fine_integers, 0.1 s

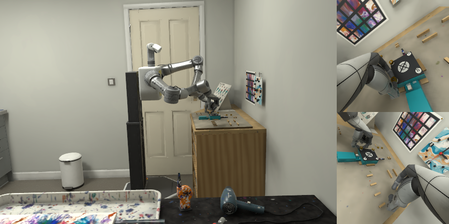R 549 -247 1024, 0 0 -100, 80 59 0, 6, tips 17 35 122, 18 67 124, 7 47 80, -10 44 71. L 553 41 943, 1 1 -100, -98 -19 -1, 4, tips 17 -36 122, 18 -66 124, 7 -47 79, -11 -43 70. Base. Camera 313 -2492 1437, -5 98 -18, 100 4 -4
54881,-24715,102378,14136,28045,-13,626,1704,3462,12225,1838,6702,12400,663,4714,7987,-1048,4391,7139,55282,4066,94255,-24167,19942,-31,363,1733,-3643,12234,1833,-6552,12413,661,-4701,7934,-1057,-4332,7043,0,0,0

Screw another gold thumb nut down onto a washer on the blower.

54858,-24718,102391,14137,28043,-15,606,1661,3508,12221,1829,6662,12384,656,4739,8014,-1050,4391,7064,55294,4006,94251,-23754,20494,-46,0,1775,-4320,11977,2013,-5729,12032,655,-4698,7586,-1057,-4330,6790,-1,-11,1
